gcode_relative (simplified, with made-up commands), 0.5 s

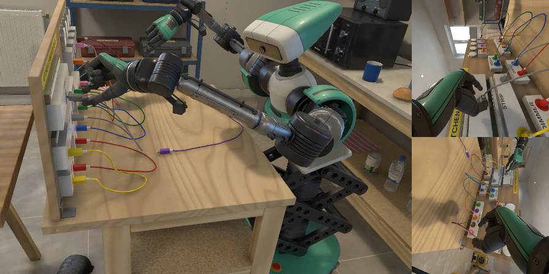R 556 -264 183, 66 -25 -71, 35 94 0, 18, tips 15 24 124, 16 70 126, 6 43 74, -10 40 66, -21 39 60. L 753 254 235, 81 -16 -57, 1 97 -26, 15, tips 15 -26 124, 16 -68 125, 6 -44 74, -10 -40 65, -21 -40 59. Base. Camera 715 1016 569, -26 -83 -50, -96 25 9

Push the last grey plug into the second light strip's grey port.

T1 G91 G1 X0.0 Y0.0 Z0.0 A0.0 B0.0 C0.0 S17.7
T2 G91 G1 X1.0 Y-1.1 Z-0.8 A0.0 B0.0 C0.0 S6.5
T2 M100 (thumb) -0.1 -7.1 0.0
T2 M100 (index) 0.2 4.5 0.1
T2 M100 (ring) 0.1 0.0 1.4
T2 M100 (little) 0.5 1.0 0.7
